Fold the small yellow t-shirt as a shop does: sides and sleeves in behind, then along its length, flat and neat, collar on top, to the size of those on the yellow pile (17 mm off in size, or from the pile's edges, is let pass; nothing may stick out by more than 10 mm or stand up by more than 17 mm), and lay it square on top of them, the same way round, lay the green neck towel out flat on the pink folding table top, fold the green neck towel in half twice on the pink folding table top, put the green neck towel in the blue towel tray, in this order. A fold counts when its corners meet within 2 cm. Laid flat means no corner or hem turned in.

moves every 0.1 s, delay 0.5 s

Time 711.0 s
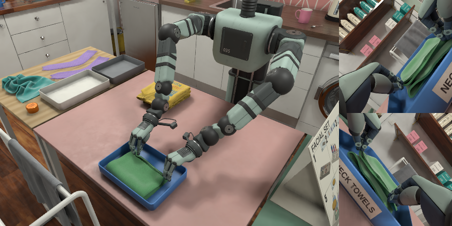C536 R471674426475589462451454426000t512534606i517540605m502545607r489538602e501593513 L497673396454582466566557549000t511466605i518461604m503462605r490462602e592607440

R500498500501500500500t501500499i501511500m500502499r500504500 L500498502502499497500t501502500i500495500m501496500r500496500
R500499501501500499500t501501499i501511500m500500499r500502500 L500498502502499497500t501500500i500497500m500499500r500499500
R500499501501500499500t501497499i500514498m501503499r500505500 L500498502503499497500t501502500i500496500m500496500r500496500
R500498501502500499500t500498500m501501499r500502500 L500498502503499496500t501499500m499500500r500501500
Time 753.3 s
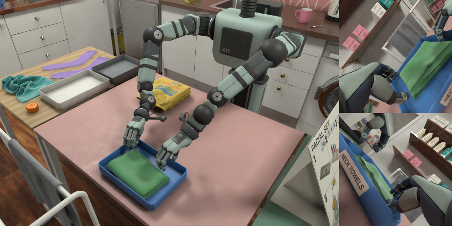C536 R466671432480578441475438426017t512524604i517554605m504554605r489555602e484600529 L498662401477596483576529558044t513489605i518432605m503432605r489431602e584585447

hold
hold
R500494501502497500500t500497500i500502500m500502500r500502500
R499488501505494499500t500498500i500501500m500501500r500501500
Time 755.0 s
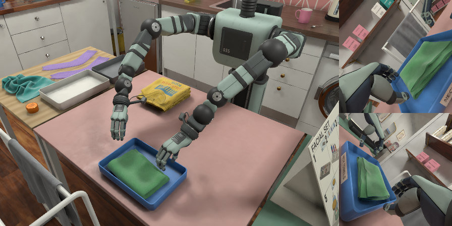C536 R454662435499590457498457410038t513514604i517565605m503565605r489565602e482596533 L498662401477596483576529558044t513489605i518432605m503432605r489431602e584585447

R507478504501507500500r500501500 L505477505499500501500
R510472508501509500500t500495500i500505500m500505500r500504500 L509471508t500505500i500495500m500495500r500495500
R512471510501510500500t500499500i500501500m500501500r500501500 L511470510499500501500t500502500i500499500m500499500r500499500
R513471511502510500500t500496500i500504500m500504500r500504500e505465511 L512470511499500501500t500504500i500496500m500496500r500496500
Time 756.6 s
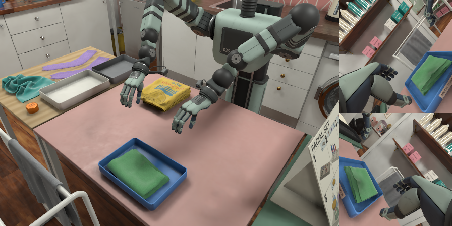C536 R469634452484592465462462416063t512502605i518577606m503577606r489577603e491555547 L513634416471593477573537558065t513499605i518422606m503422606r489421602e603558450

hold
L502499501
R501499501 L502499501
hold
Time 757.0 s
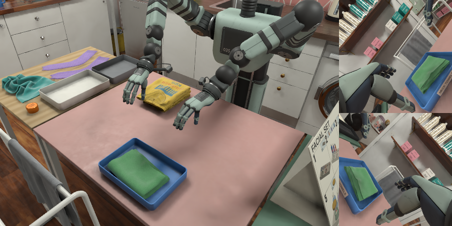C536 R470634454484593466460462416081t512491604i518588605m503589606r489589603e492555547 L514634417471593477573537557081t513510603i518412605m503411606r489411603e604557451

hold
hold
hold
hold
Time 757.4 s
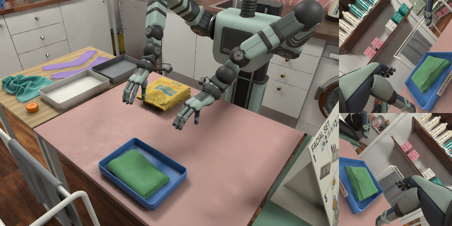C536 R470634454483593466460462416081t512490603i518589604m503589606r489590603e492555547 L514633417471593477573537557081t512511603i518411604m503411606r489410603e604557450

hold
hold
hold
hold
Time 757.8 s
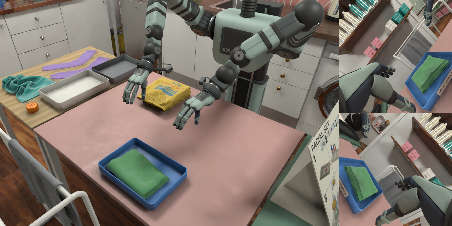C536 R470634454484593466460462416081t512490603i518589604m503589606r489590603e492555547 L515633417471593477573537557081t512511603i518411604m503411606r489410603e604557451

hold
hold
hold
hold
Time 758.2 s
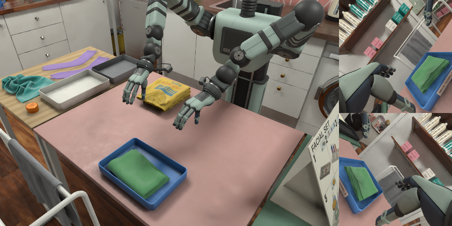C536 R470634454483593466460462416081t512490603i518589604m503589606r489590603e492555547 L515633417471593477573537557081t512511603i518411604m503411606r489410603e604557451

done
